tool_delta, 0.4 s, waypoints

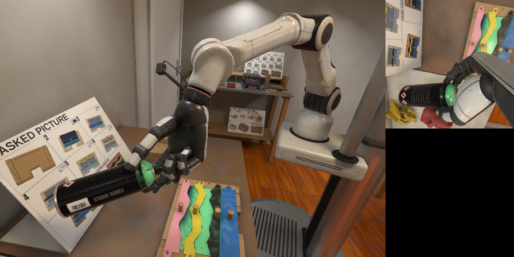R -87 283 355, -56 40 -73, 19 91 36, 56, tips 23 22 177, 35 101 179, 9 98 179, -15 51 110, -31 60 72. Base. Camera 519, 3 43 90, 100 -7 0

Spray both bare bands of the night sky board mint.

R513510478500500500485t501528495i497481495m499485495r500503505l500500500
